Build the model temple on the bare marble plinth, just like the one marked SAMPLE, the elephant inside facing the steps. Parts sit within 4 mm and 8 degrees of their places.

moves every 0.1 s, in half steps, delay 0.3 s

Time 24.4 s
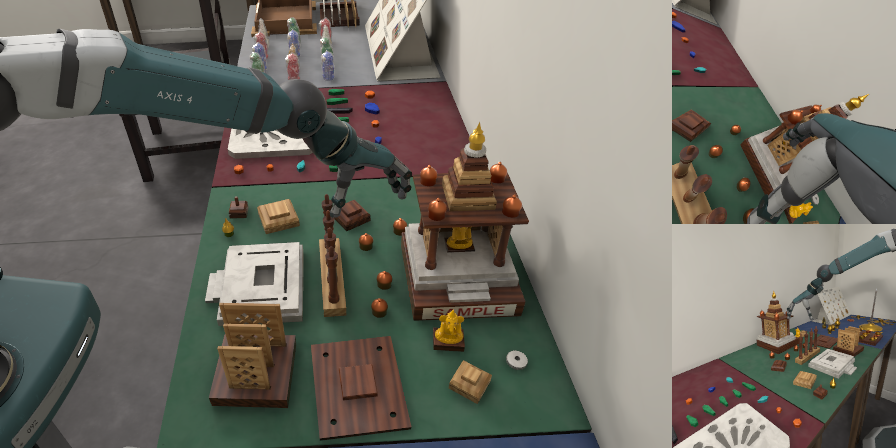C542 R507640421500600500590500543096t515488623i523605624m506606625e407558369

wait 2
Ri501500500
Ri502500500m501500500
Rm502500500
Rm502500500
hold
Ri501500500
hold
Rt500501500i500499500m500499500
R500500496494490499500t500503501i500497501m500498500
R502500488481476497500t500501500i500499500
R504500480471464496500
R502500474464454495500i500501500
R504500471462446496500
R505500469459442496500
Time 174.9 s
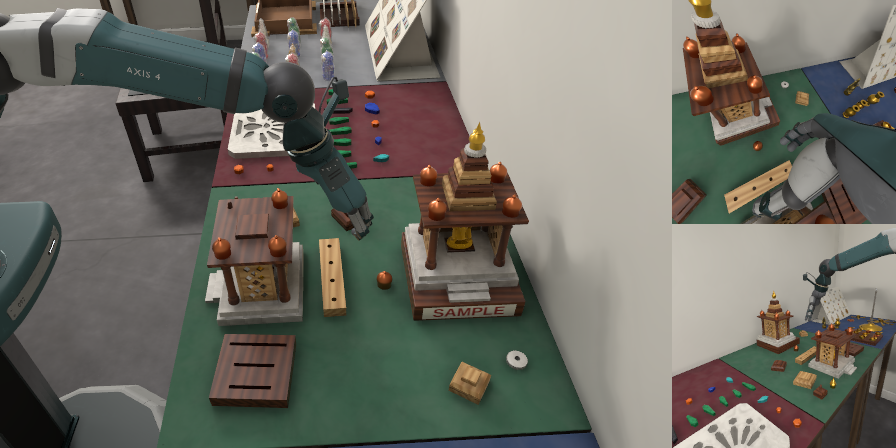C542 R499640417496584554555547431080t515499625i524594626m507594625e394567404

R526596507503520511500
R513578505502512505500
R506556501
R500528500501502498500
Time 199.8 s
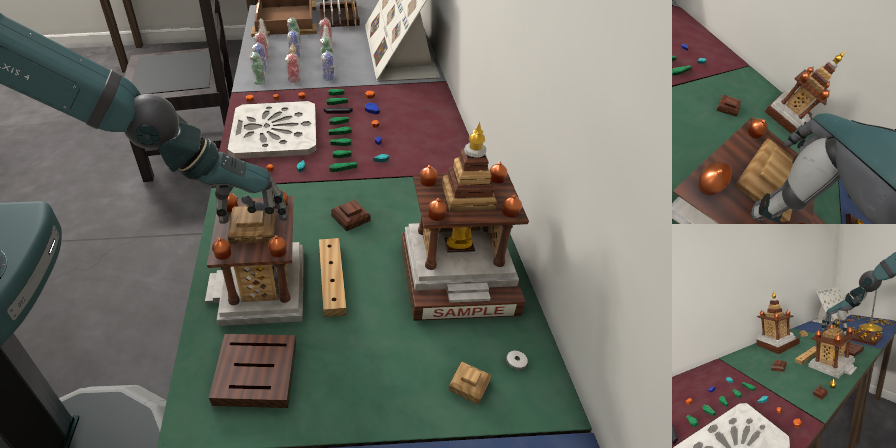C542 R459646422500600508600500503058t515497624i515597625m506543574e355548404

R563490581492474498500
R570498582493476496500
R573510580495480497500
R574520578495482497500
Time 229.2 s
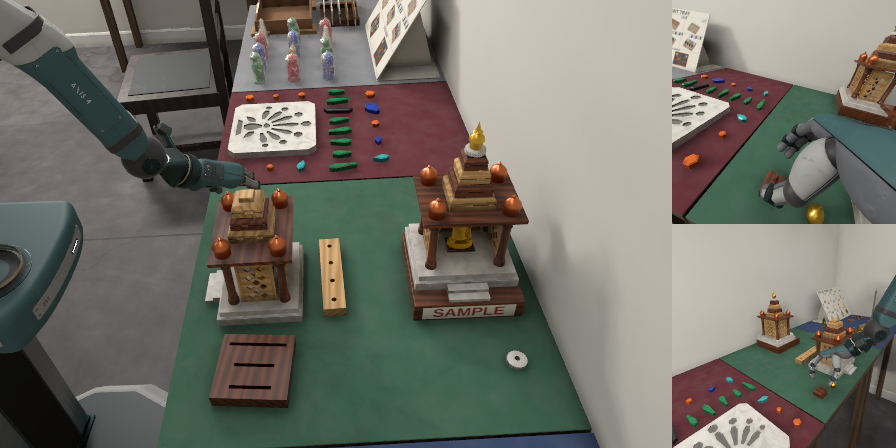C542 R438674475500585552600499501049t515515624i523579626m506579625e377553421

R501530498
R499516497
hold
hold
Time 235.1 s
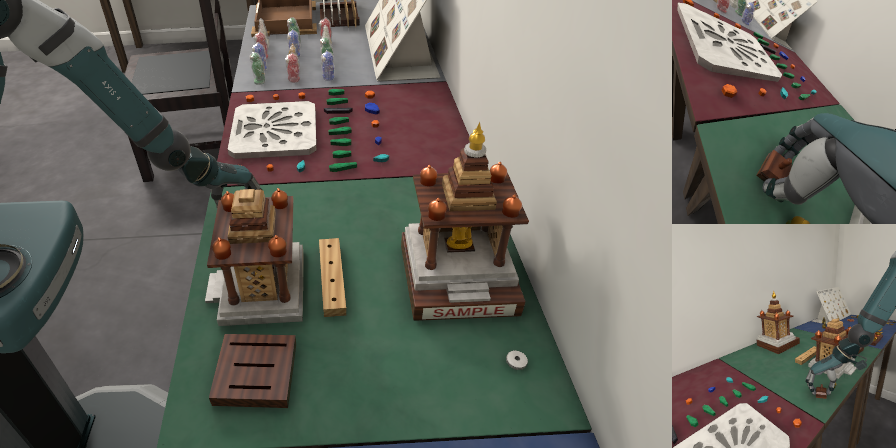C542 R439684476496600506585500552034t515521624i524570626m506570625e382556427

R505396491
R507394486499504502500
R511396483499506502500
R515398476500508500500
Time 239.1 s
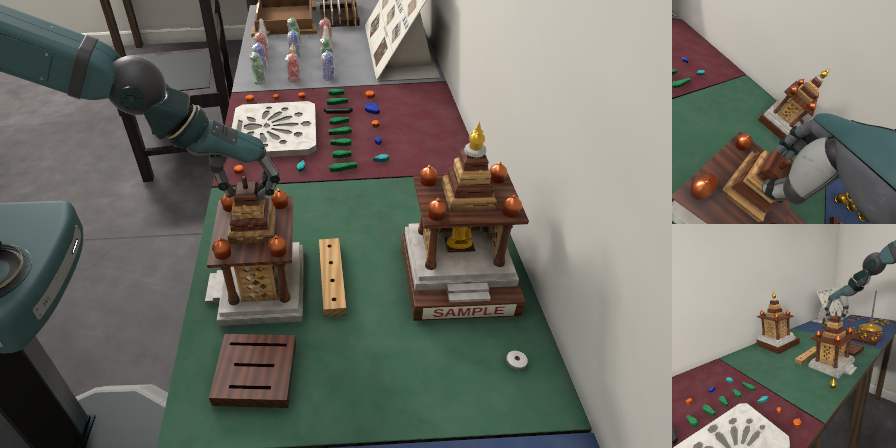C542 R458632421501600507600499504037t516519625i524571625m506572625e348546402

hold
hold
R502478496500502500500t500501500
R504460488500504500500
R512460473502510501500
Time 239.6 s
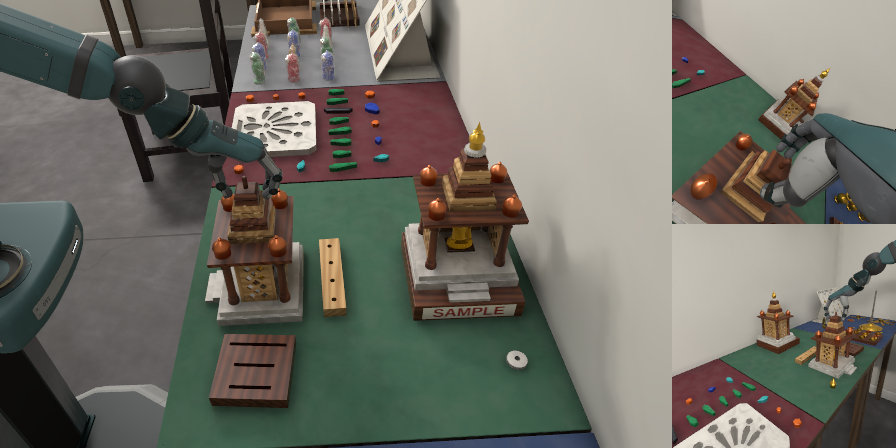C542 R458632421501600507600499504047t515515625i524578626m506578625e348546402

R524476454502516501500
R551490439504520502500
R571496429504522500500
R588502431503520499500
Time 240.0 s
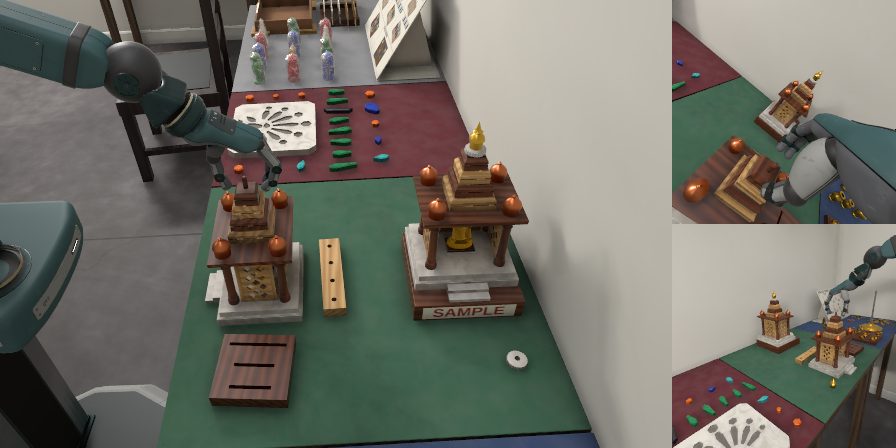C542 R459626419501600508600499501047t515516625i524578626m506578625e346546402

R597504436503516499500
R603506442503514499500
R603510446501512498500
R602516448501512498500
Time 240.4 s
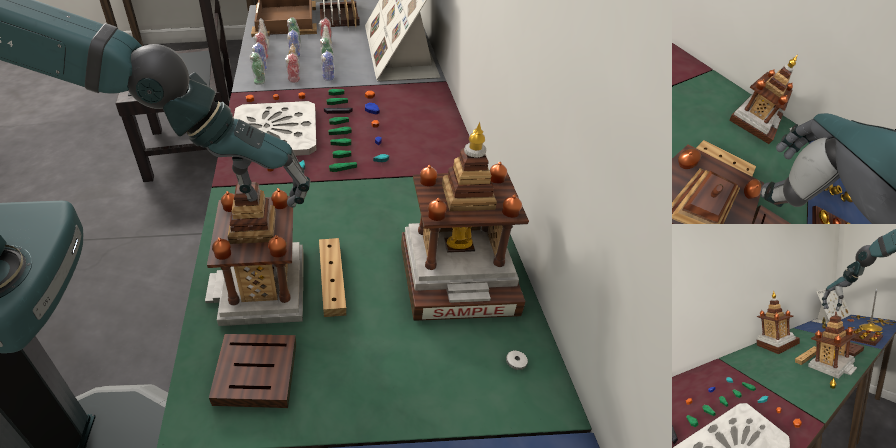C542 R472625406501599510599500486047t515516625i524578626m506578625e358546402

R604520449501510498500
R604526449501510498500
R599534450501508498500
R596542451502508496500
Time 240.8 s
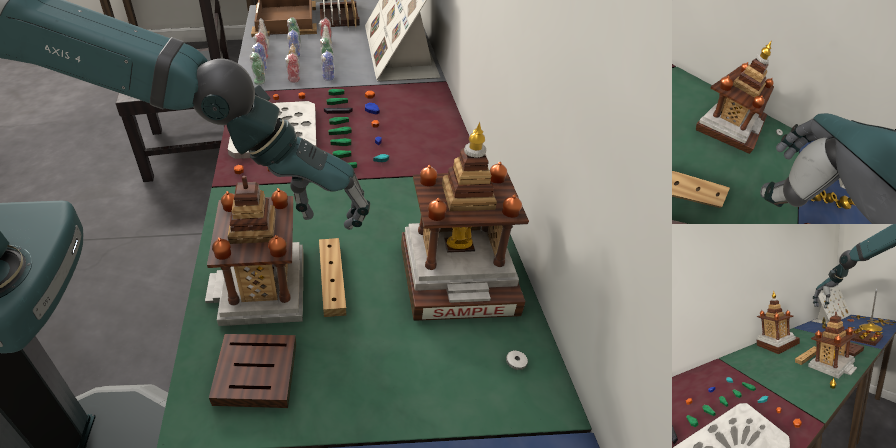C542 R494627396502599511597501477047t515516625i524578626m506578625e379551400

R593548452502508496500
R589554452499506497500
R581562455499506497500
R571568461501506498500
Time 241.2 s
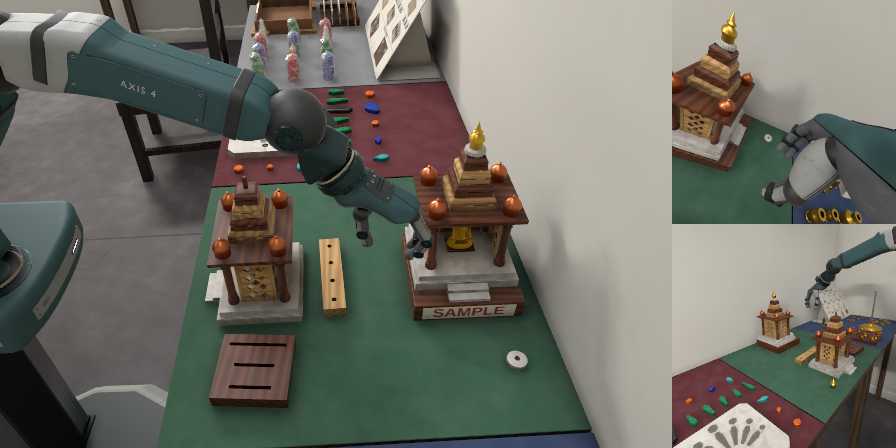C542 R515633386502599512596501471047t515516625i524578626m506578625e399563395

R561572467
R551580473499504497500
R542586477
R530594482499502497500
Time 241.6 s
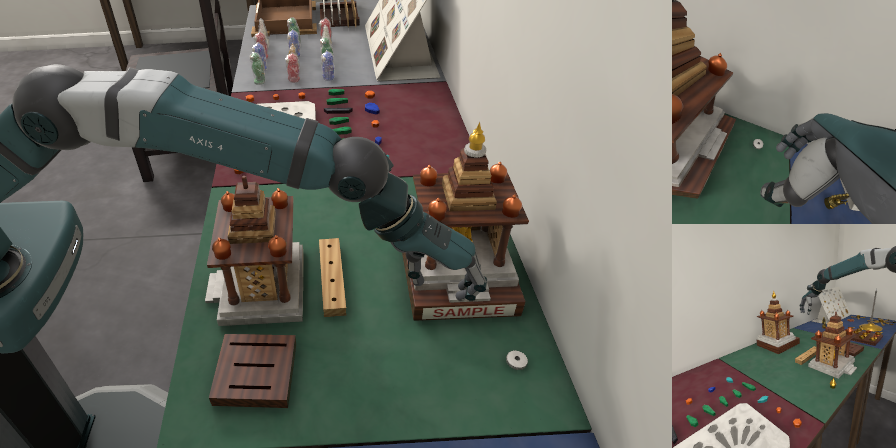C542 R532645377503599513594502466047t515516625i524578626m506578625e416579391

R523596487501502498500
R513580493
R506558497
R501530498
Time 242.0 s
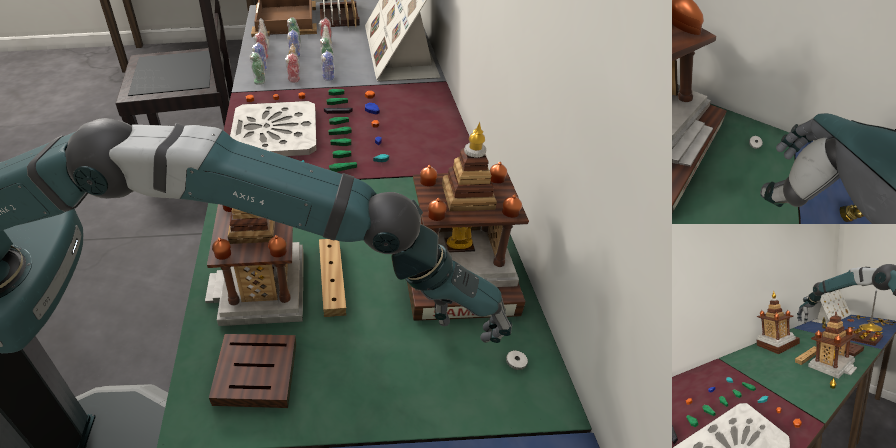C542 R541663372504599513593501465047t515516625i524578626m506578625e425595388

hold
hold
hold
B501500500
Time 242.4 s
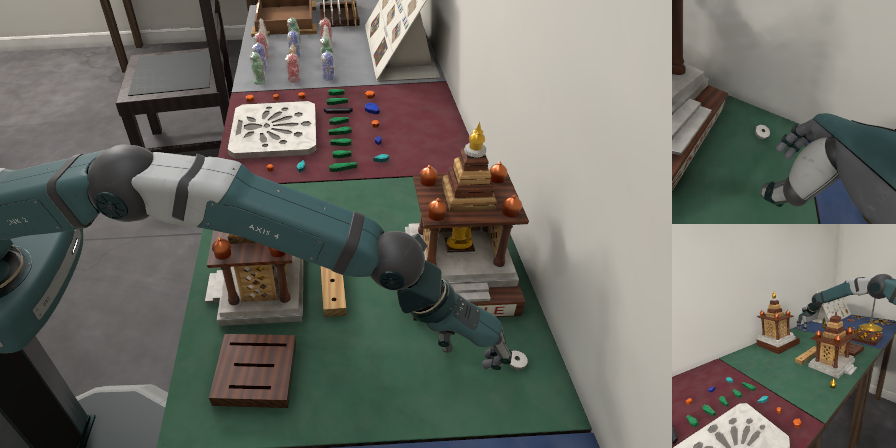C542 R543676371504599513593501464047t515516625i524578626m506578625e428602387

B510500501
B525500504
R504504500500500500500 B539500506
B545500506
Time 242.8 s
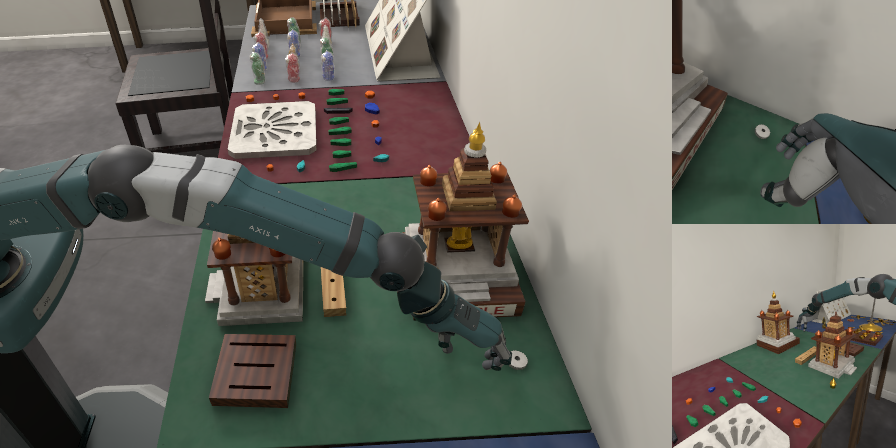C542 R543676371505599513593501464047t515516625i524578626m506578625e428602387

B541500506
R498498499 B529500505
hold
hold
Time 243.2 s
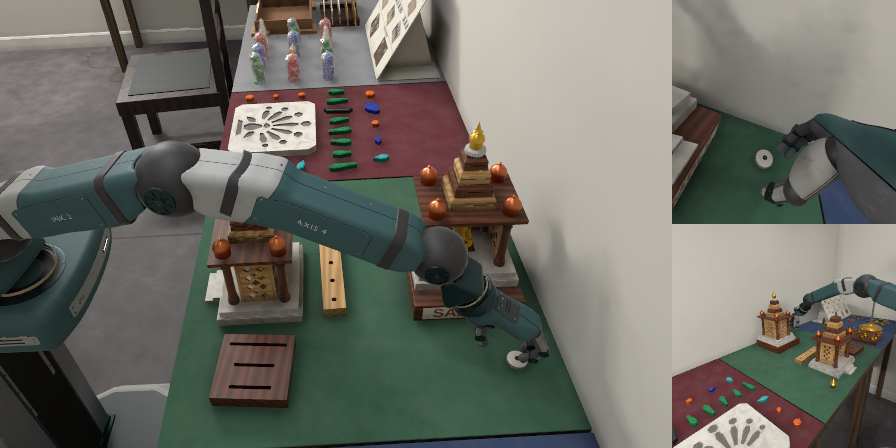C542 R560676374505599513594500465047t515516625i524578626m506578625e442602388

hold
hold
hold
hold
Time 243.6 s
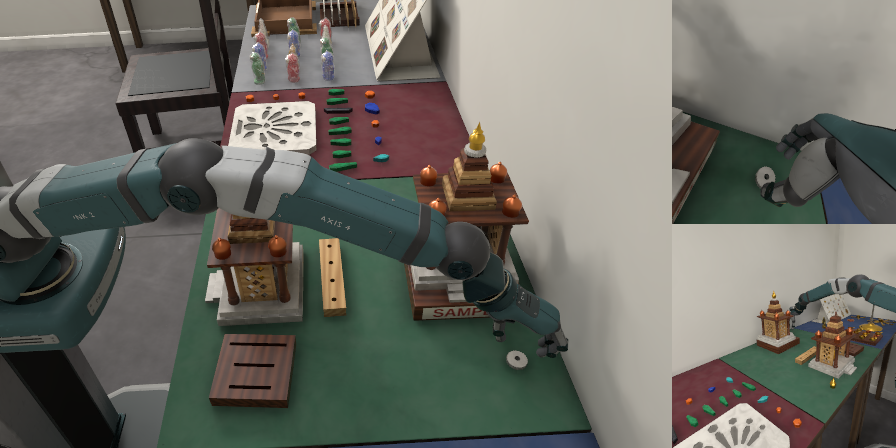C542 R564676376505599513594500466047t515516625i524578626m506578625e450602389

R498510499
R498522499
R498528499
R498522499
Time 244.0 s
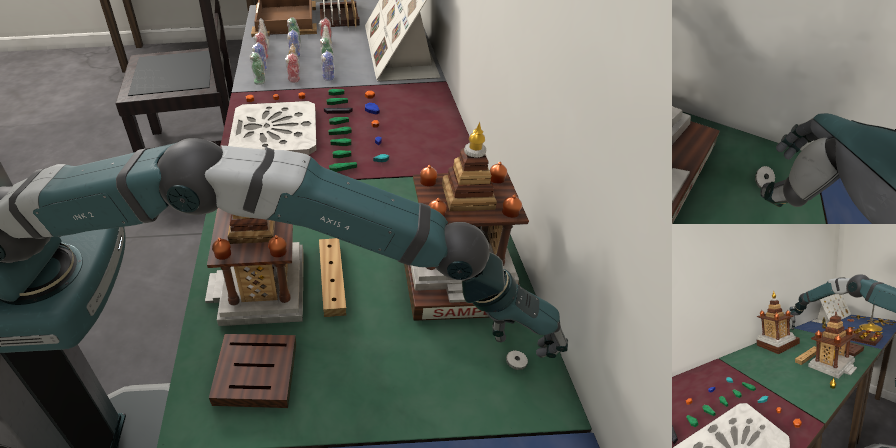C542 R565676376505599513594500466047t515516625i524578626m506578625e449602389

R498514499
hold
R500500500
hold
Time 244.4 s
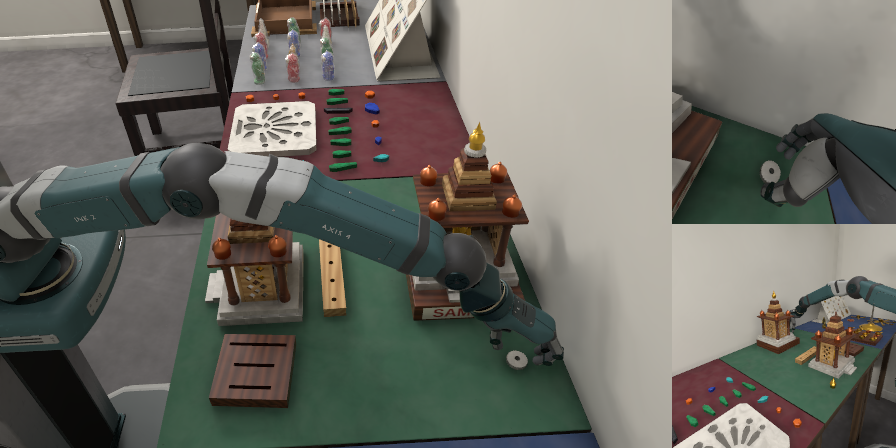C542 R564681376504599513594500466047t515516625i524578626m506578625e450604389

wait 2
R502504501t500503500i500498500m500499500
R504512502498498499500t501510498i499495499m500495499
R504520502t500504500i500498500m500498500
R500524500t500510498i499495499m500494499
R500516500t499496500i500500501m500500501
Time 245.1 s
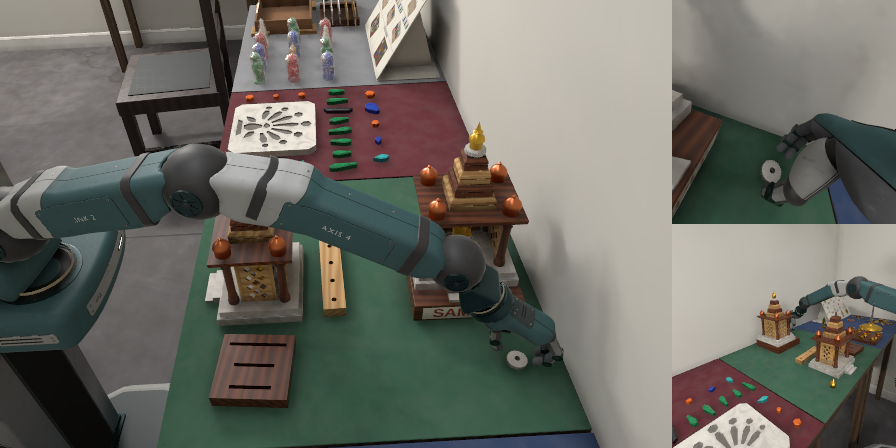C542 R564682376505599513594500466046t515517625i524578626m506578625e450605389

Ri500501500m500501500
R500500500t500494501
Rm500501500
Rt500504500i500495500m500495500
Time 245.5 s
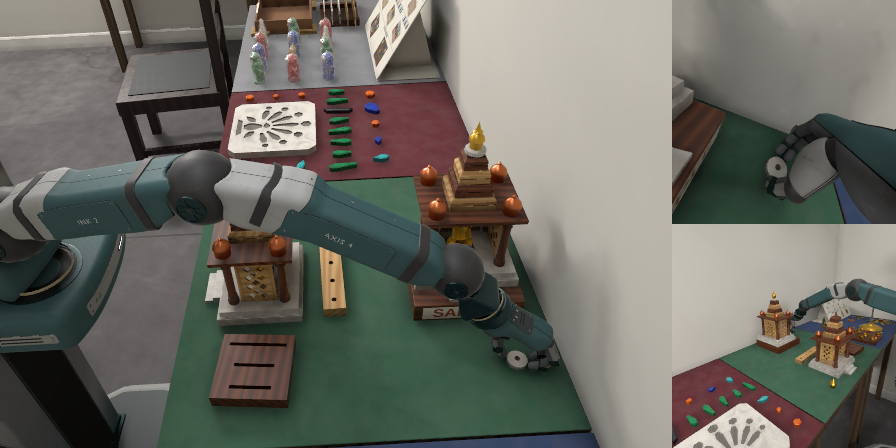C542 R565686376505599513594500467033t515525623i523573625m506573625e451607389

Rt500505500i500496500m500495500
Ri500496500m500495500
Rt500504500i500496500m500495500
Ri500496500m500495500
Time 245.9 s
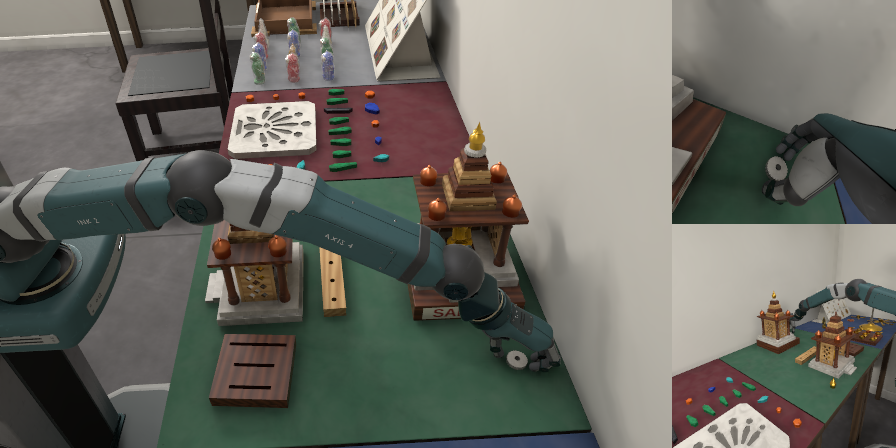C542 R565686376505599513594500467039t515520624i524574625m506574625e451607389

Rt500499500i500496500m500501500
Ri500496500m500501500
Rt500499500i500495500
Rt500504499i500500499m500497499
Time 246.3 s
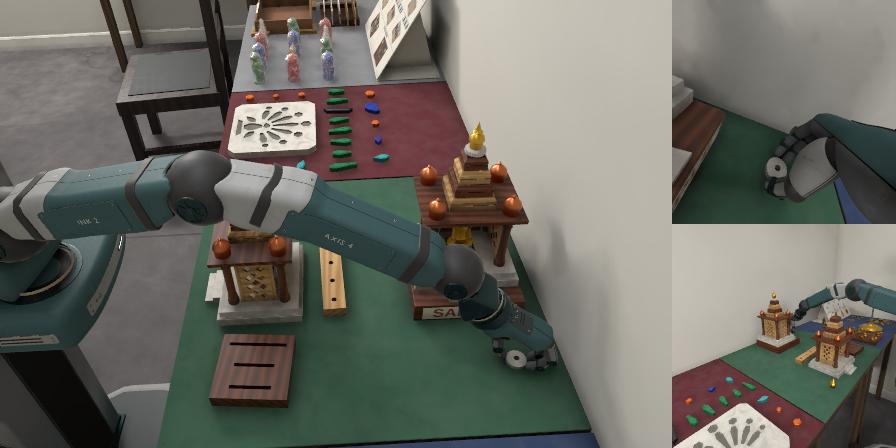C542 R565686376505599513594500467029t515524624i524568625m506568626e451607389

Rt501506499
Rm500497499
Rt500504500i500499500
hold
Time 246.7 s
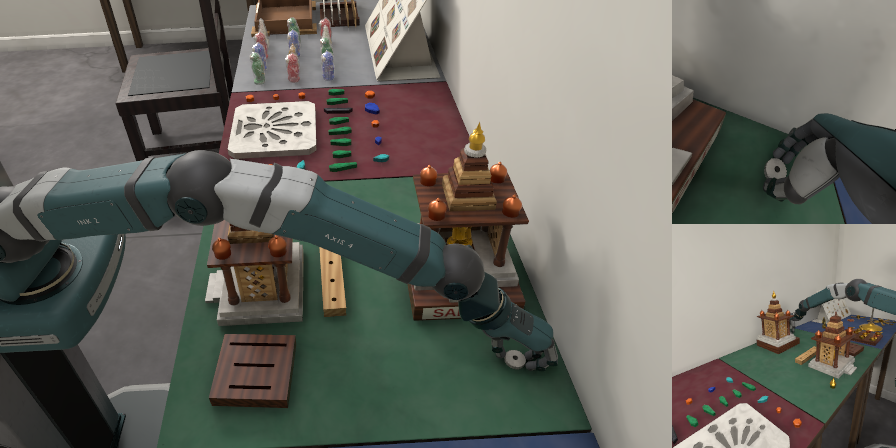C542 R565686376505599513594500467030t515522624i524565625m506569625e451607389

Ri500498500
Rt500504499
Rm500497500
hold
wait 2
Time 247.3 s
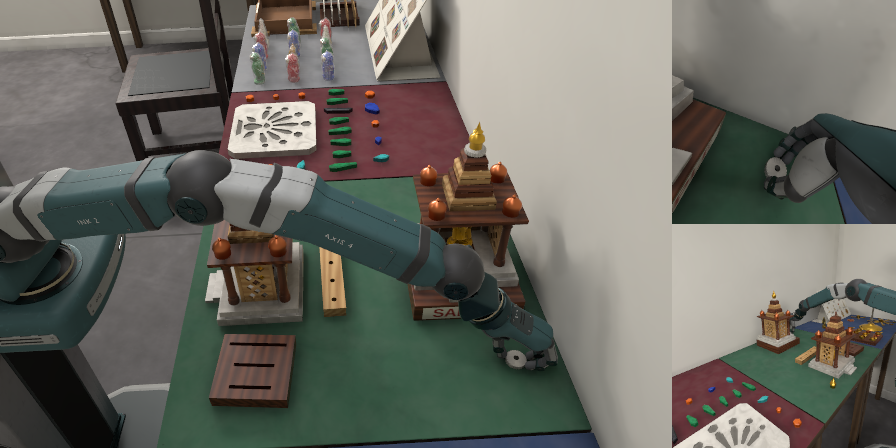C542 R565686376505599513594500467028t515524624i524567625m506568625e451607389

R500480500
R500456500
R497426501
R493408501
R490396502
R483394502
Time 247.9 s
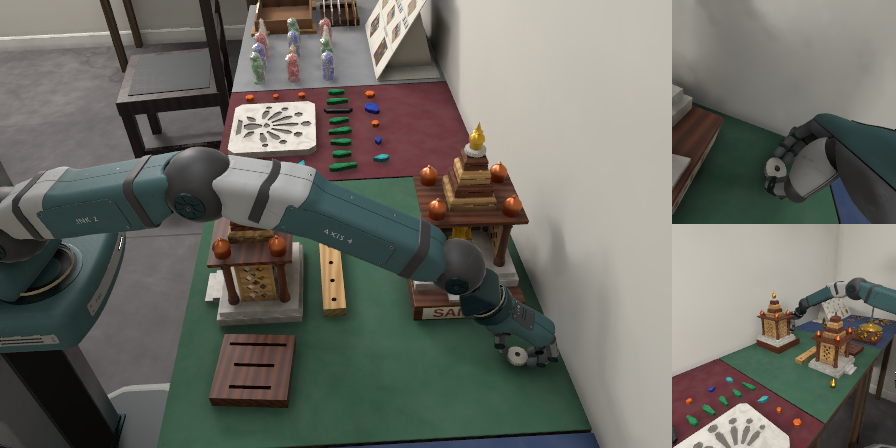C542 R565682376505599513594500466028t515524624i524567625m506568626e450605389

R475394505
R466396505
R452406506m500497499
R439420508502502501500t500505499i499498500m500496498
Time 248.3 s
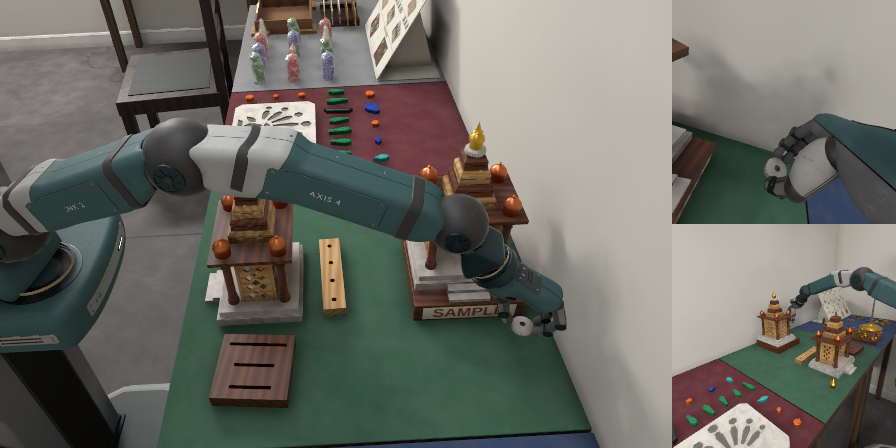C542 R562661376505599513594499466028t515524624i524567625m506568626e446593390

R425440513
R414460513t500506499
R402478514
R398492514
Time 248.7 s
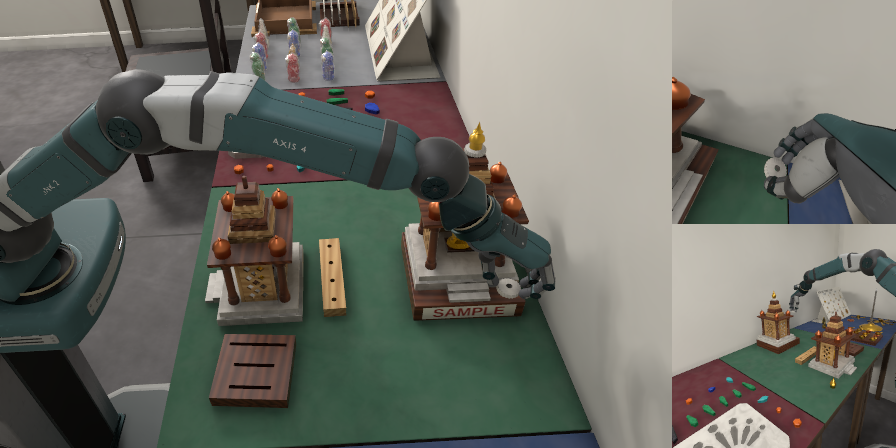C542 R553642378505599513594499466028t515524624i524567625m506568626e435577392

R395500514
R399502515
R419500511
R444500507
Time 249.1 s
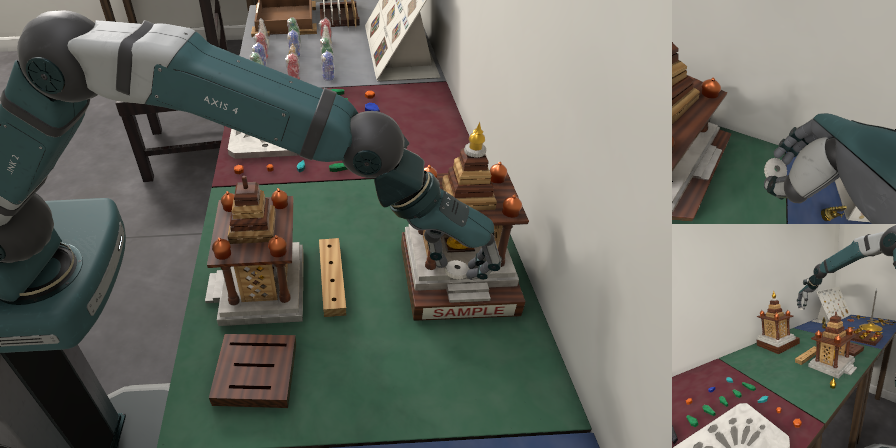C542 R533636380506599513594499465027t515524624i523566625m506567625e418561394

R471502503501500503500
Rt500505499
Rt500504499m500497499
hold
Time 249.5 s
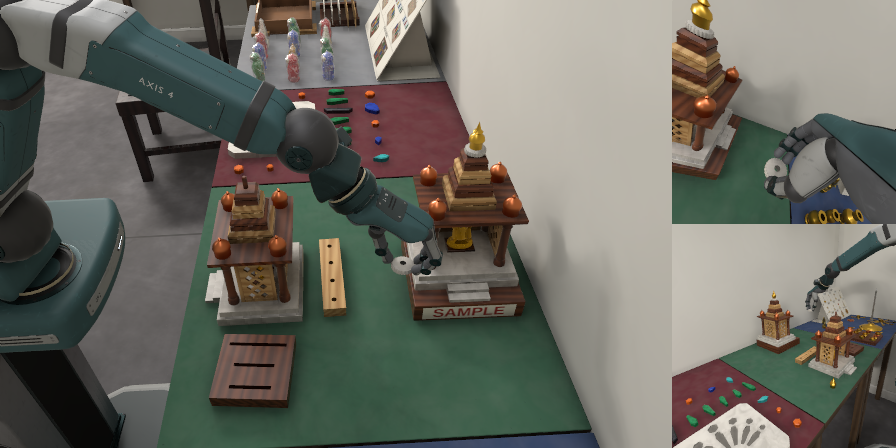C542 R516636383506599513594499465027t515524624i523566625m506567625e404553397

B499500501
Ri500499500 B491500506
B476500516
B461499527
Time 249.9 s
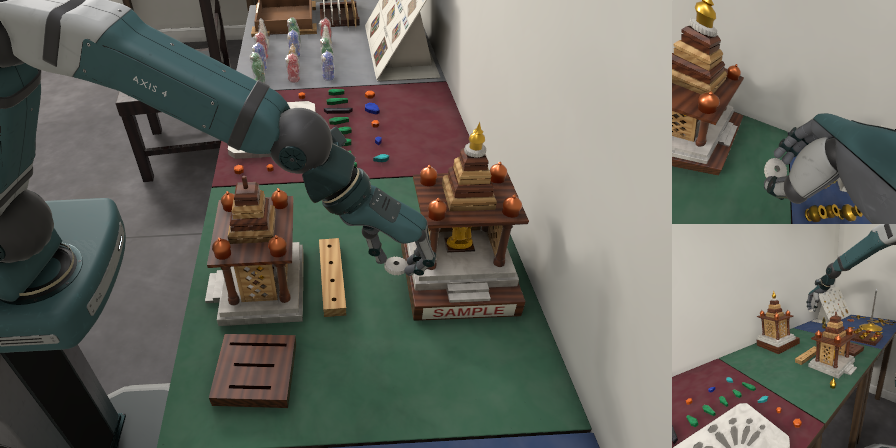C542 R515636383505599513594500465028t515524624i523566625m506567625e403553397

R493496501 B450499534
B447498536
R500500500 B450499533
B460499527
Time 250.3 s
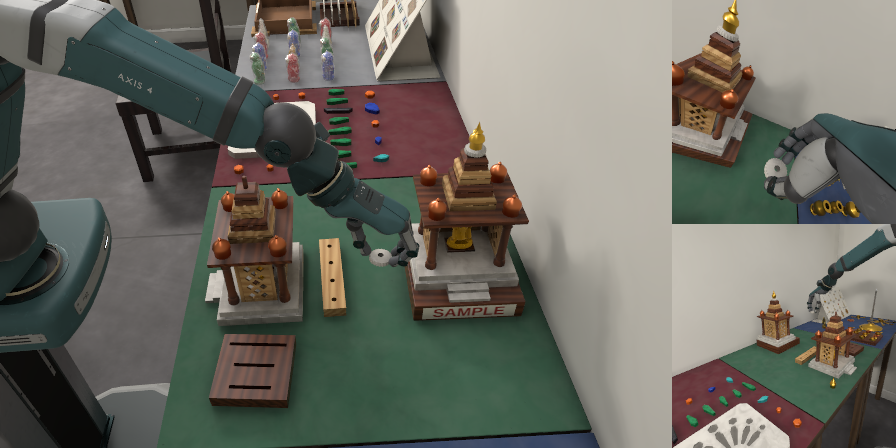C542 R507636390504599513595500469028t515524624i523566625m507567625e394553399

B474500517
R504504500500500500500
R505504498
hold
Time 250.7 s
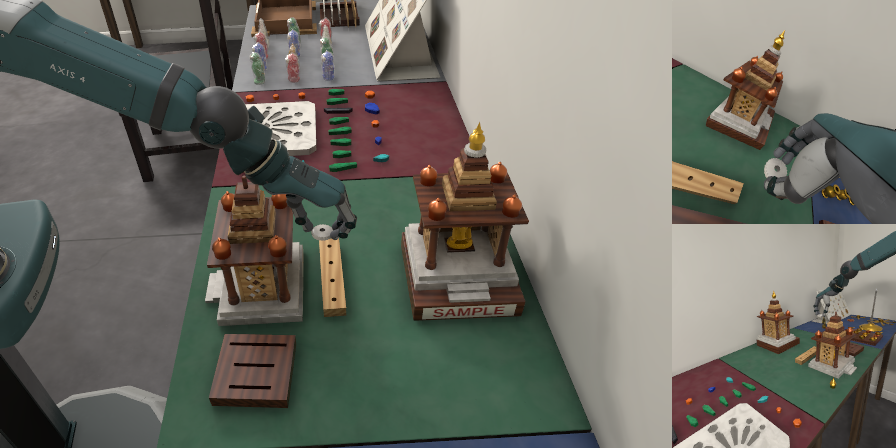C542 R487636403503599513598500479028t515524624i524566625m507567625e374553401

hold
hold
hold
R499478502
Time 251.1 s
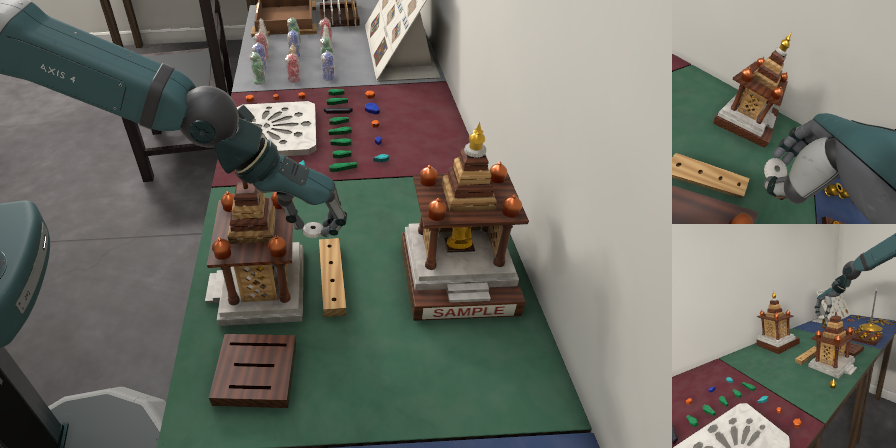C542 R485637404503599513598500480028t515524624i524566625m507567625e372553401

R493452505
R481430515500498500500
R465428527500494500500
R444442542500492500500
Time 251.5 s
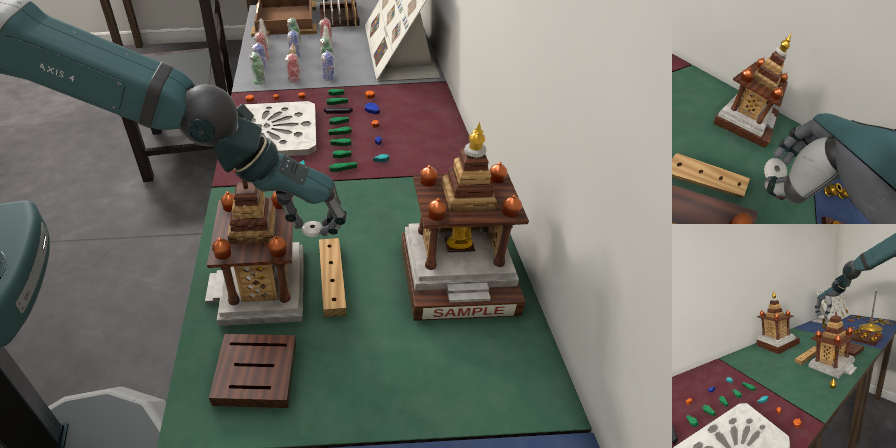C542 R485635404503599514598500480028t515524624i524566625m507567625e371553401

R426462554499490502500
R418482556501488503500t499505499
R417494553501488503500t499506499i500498499
R430500542501490503500m500496499
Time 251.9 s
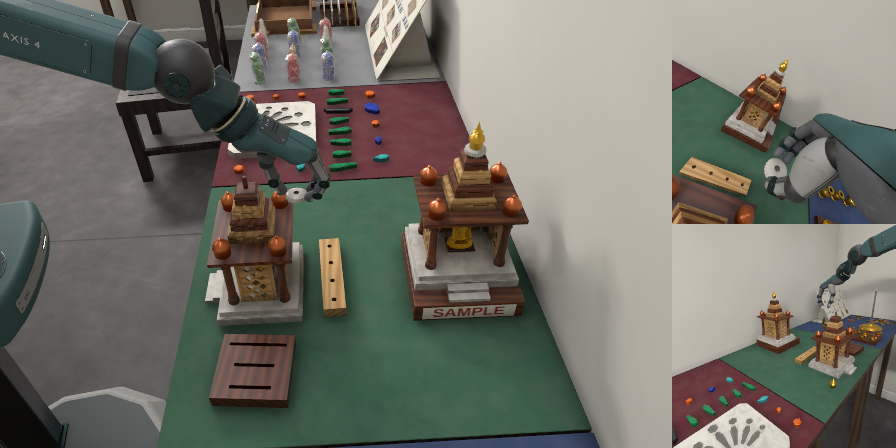C542 R477621409503599514599499483028t515524624i524566625m507567625e361549402

R447500531499492502500
R475502518
R491500509t500504500i500499500m500497499
Rt501504500
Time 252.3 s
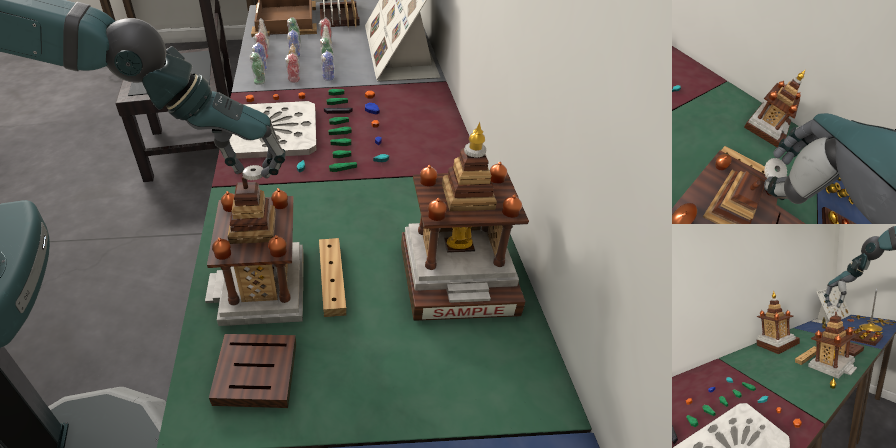C542 R461619419501599514600500491027t515524624i524566625m507567625e346546402

hold
R502502501502502501500t501505499
R503506499508510502500
R503510499512516502500
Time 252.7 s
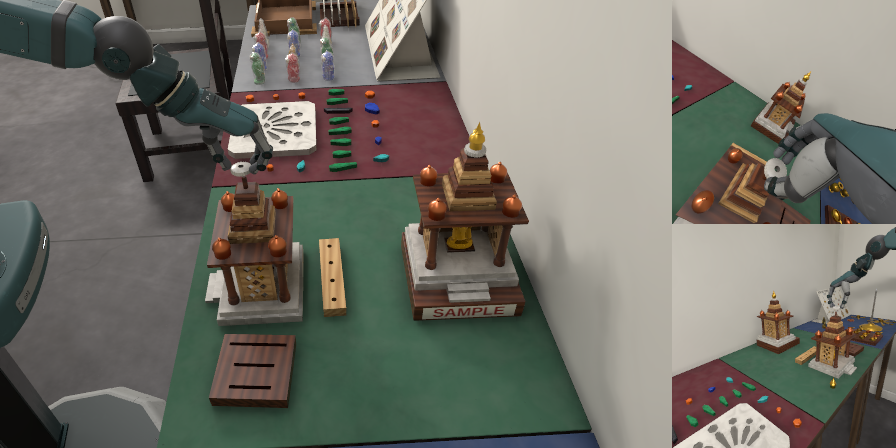C542 R457619421501599514600500493028t514524624i524566625m507567625e343546402

R501514498508512502500
R501518498
R500522500
R500522500
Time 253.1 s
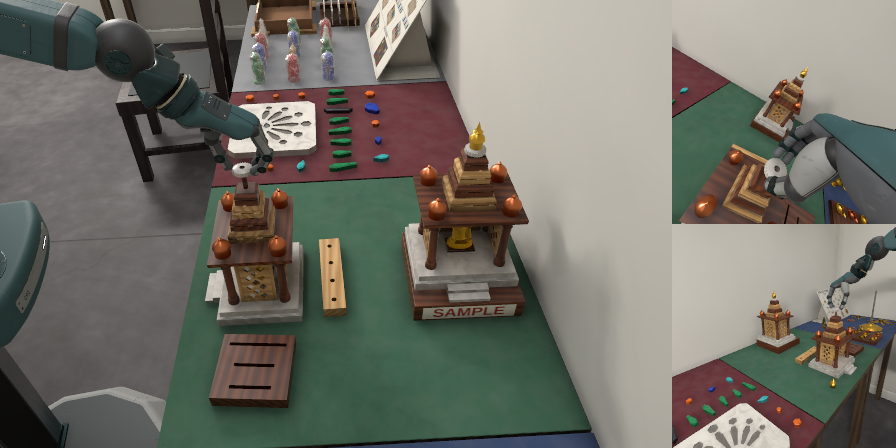C542 R458620421500598518599502487027t515524624i524566625m507567625e343546402

R500522500
R500520500
R500512500
hold
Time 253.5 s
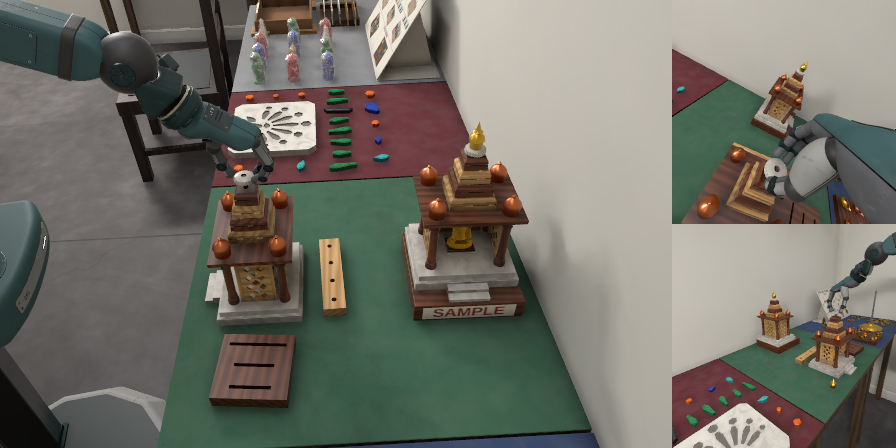C542 R458624421500598520599503485027t515524624i524566625m507567625e345546402

hold
Rt500503499i500499500m500498499
Rt500501500i500499500m500499500
Rt500499500i500501500m500501500
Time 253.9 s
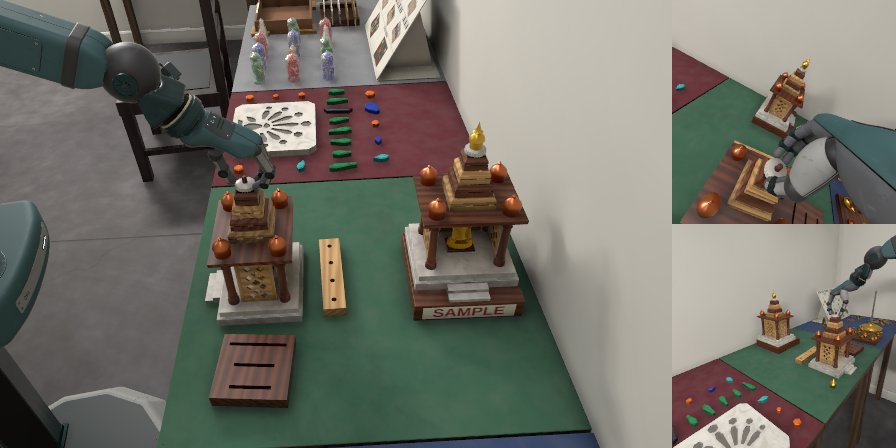C542 R458627421500598520599503485027t515524624i524566625m507567625e346546402

Rt500497500i500504500m500503500
Rt500495500i500506500m500505500
hold
Rt500498500i500504500m500503500
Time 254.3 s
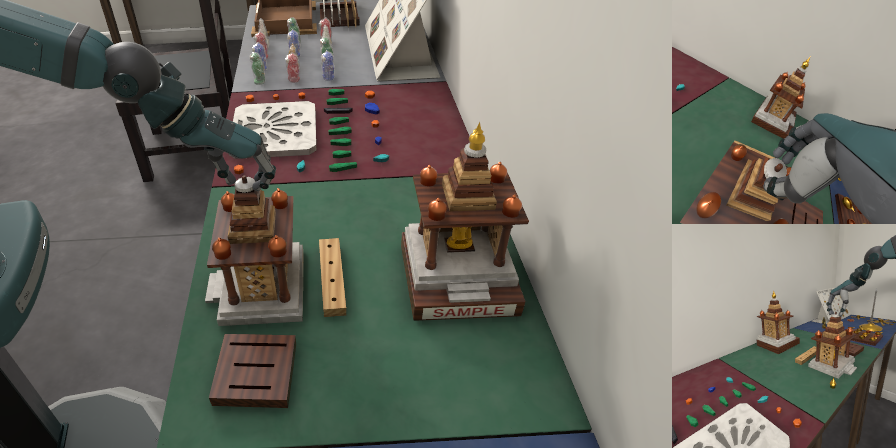C542 R458627421500598519599503485029t515523624i524566625m507568625e346546402

Rm500502500
Rt500501500
hold
hold
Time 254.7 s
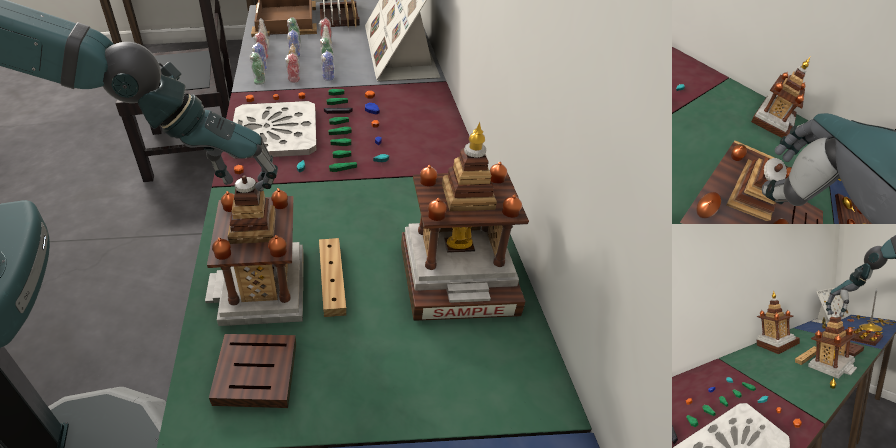C542 R458627421500598519599503485039t515519624i524573625m507573625e346546402

R505492521500496500500
R511482544500490500500
R513482575498480499500
R510486596496472498500
R496492606495468497500
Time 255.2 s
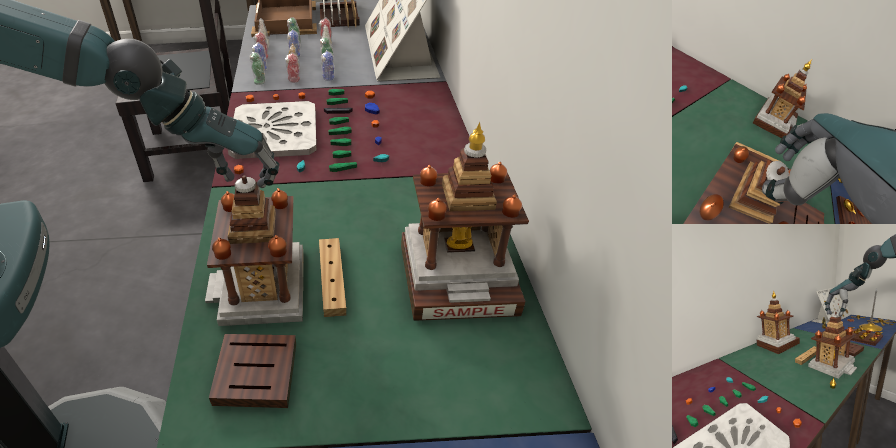C542 R458626424500598520599503487039t515520624i524573625m507574625e346546402

R478498606494466499500
R455510589494468499500
R438526569495472497500
R433548550495474497500
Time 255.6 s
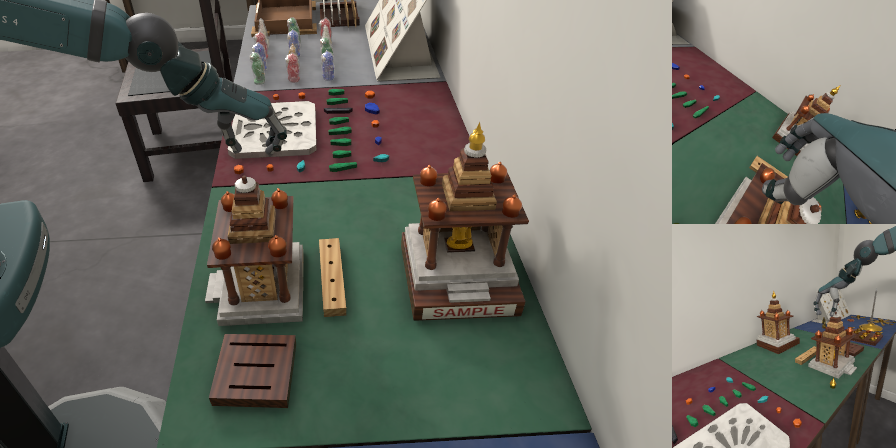C542 R459624443497599516600501507039t515520624i524573625m507574625e350547405

R435568538495476497500
R442586528495478497500
R450596521495480497500
R462602516493482496500
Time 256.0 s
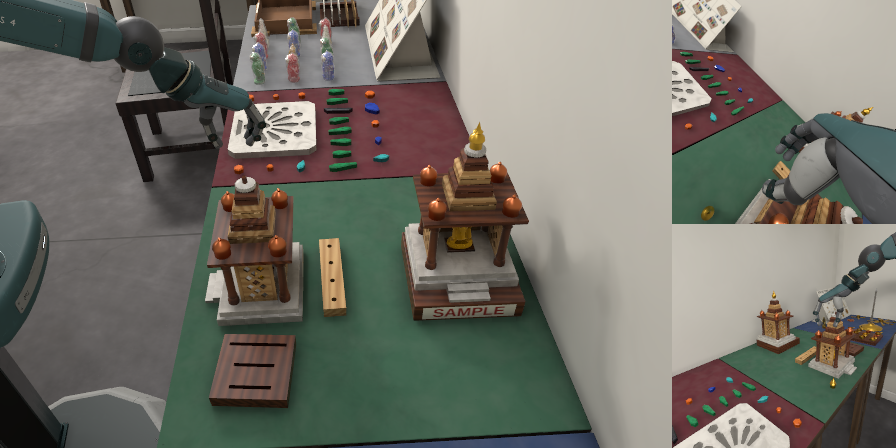C542 R447631455497599510596500527039t515520624i524573625m507574625e347546405

R473608513493484496500
R482608509493486496500
R488602505493488496500
R493582505496492498500
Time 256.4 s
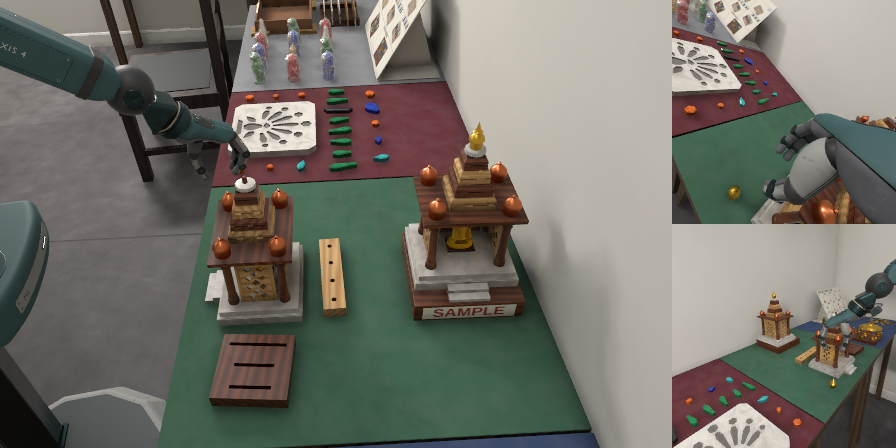C542 R438651458499600504591499541039t515520624i524573625m507574625e349547407

R496558503
R497530501
hold
hold
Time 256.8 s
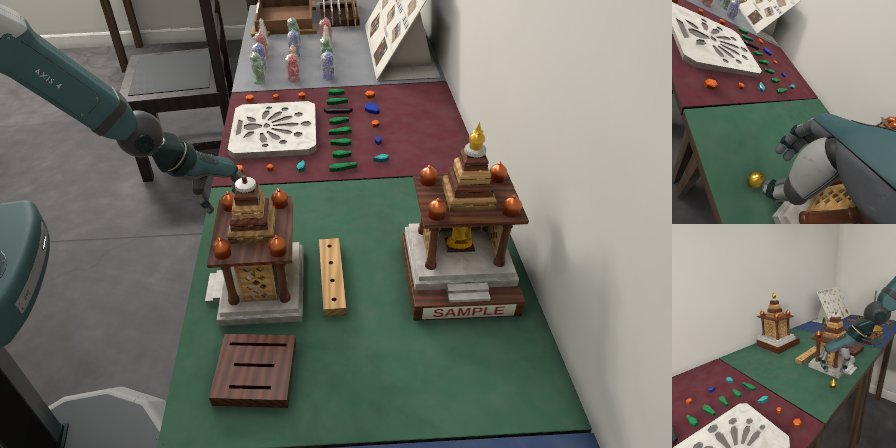C542 R436671459500600501588500547039t515520624i524573625m507574625e361550414

hold
R498504499498498499500t500503500i500499500m500498500
R499514497t501512498i499495499m499494498
R499538497t500505500i500498500m500498500
R500560500t501513497i499493499m500494498
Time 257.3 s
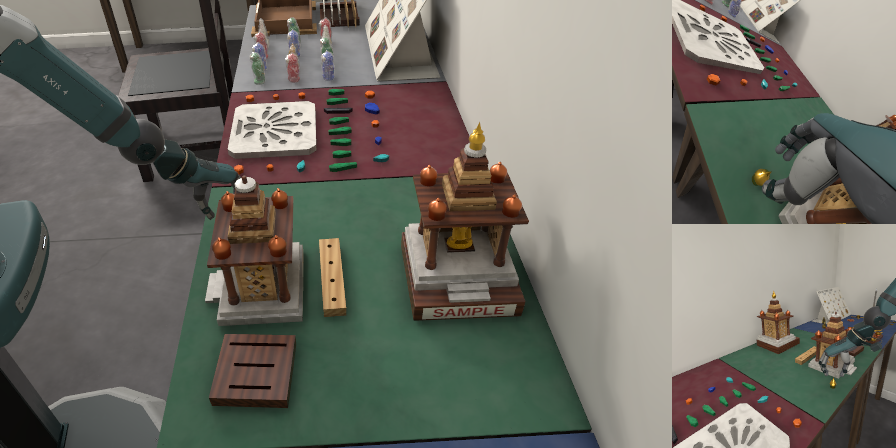C542 R436673459500600501588499547039t515520624i524573625m507574625e364551416

R500560500499500502500t500501500i500499500m500499500
R500544500t501509498i499495499m500495499
R500520500t499492502i501502501m500502502
R500506500t499492502
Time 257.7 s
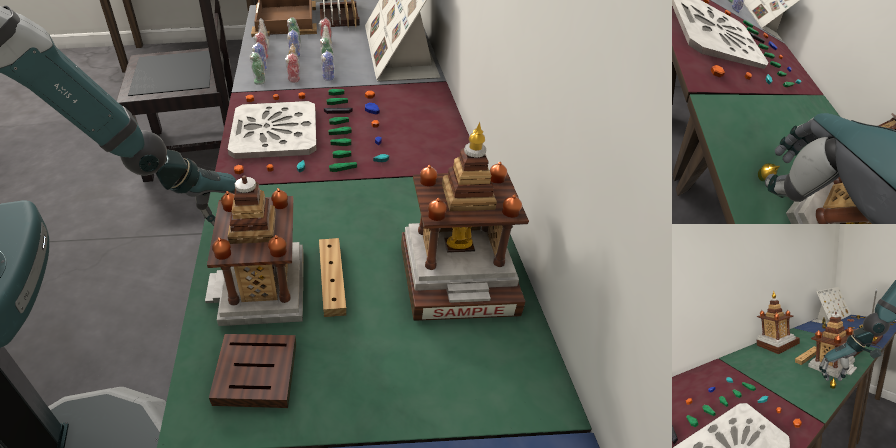C542 R435680459500600500588500548026t515528624i524570625m506570624e370554419

Rt499490502m500502501
Rt500497500
Rt500507500i500495500m500494500
Rt500508500m500495500
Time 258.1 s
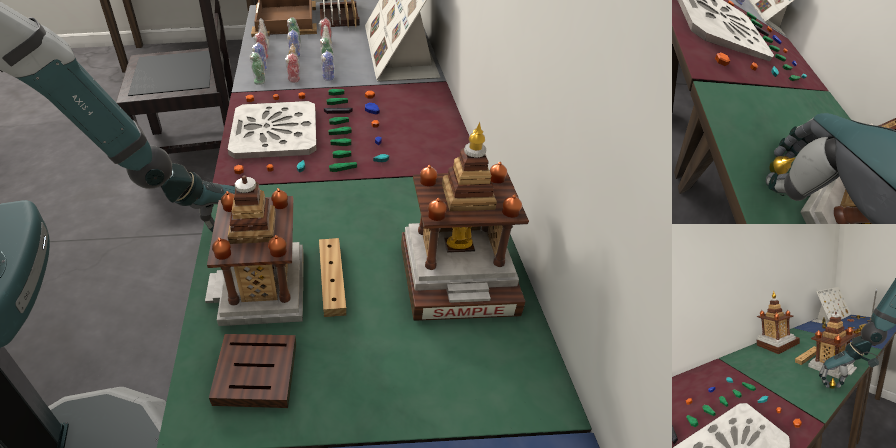C542 R435686459500600500588500548027t515527624i524569625m506569625e374556421

Rt500506500i500494500m500494500
Rt500505500i500494500m500494500
Rt500505500i500494500m500494500
Rt500501500i500494500m500500499
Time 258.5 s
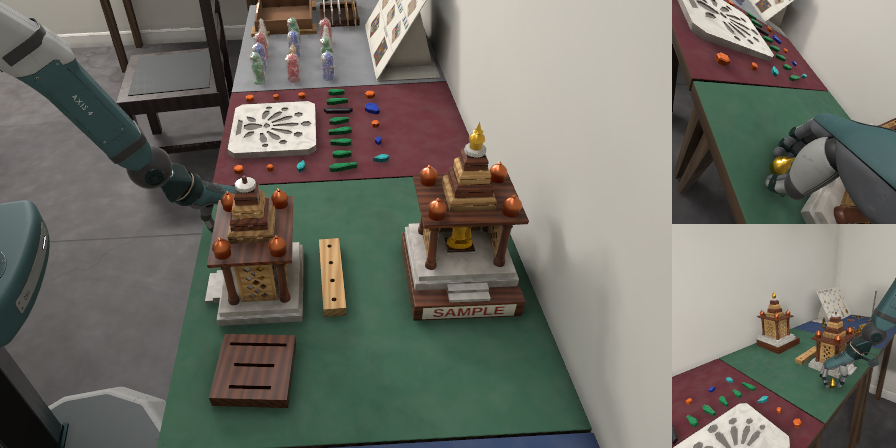C542 R435686459500600500588500548022t515528625i524566626m506566626e374556421

Rt500505498i499498499m500498498
Rt501509497i499498498m500496498
Rt501507498i499499499m500497499
Rt501505499
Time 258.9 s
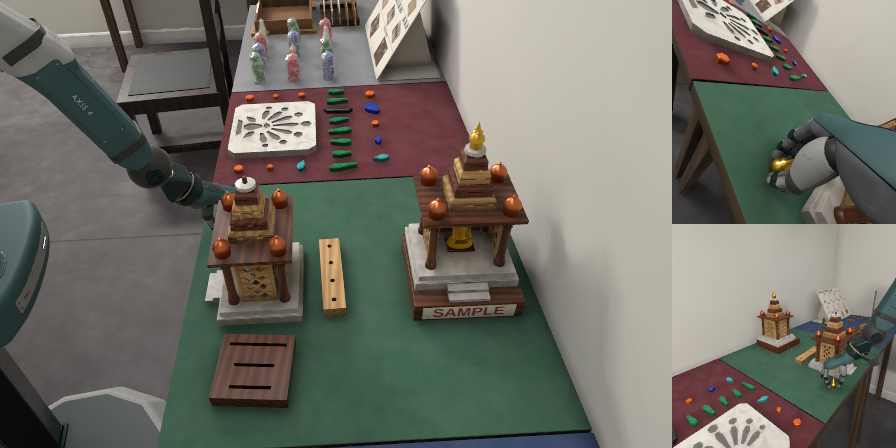C542 R435686459500600500588500548016t515530625i525561626m507562626e374556421

Rt500504499i499497499
hold
hold
R500480500
